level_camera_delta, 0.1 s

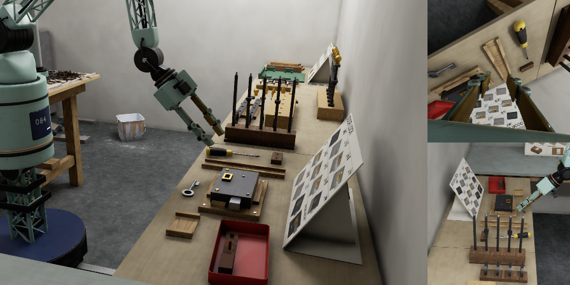R 16 468 1311, 67 74 -12, 58 -41 71, 50. Base. Camera 1362, 1 35 93, 100 -4 0

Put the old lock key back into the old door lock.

R486503461509518517500 B500500500
